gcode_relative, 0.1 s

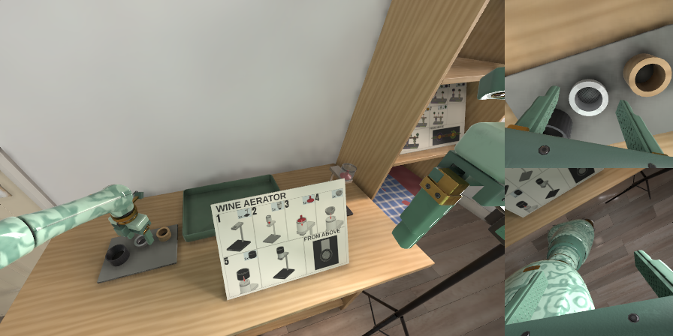R 236 -227 483, 1 0 -100, 0 -100 0, 110. L 503 397 45, -1 1 -100, -27 -96 -1, 72. Base. Camera 122 -1 666, 78 -1 -62, -1 -100 0

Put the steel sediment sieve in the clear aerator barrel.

T2 G91 G1 X-0.1 Y-0.1 Z-2.6 A0.0 B0.1 C-0.5 S72.4
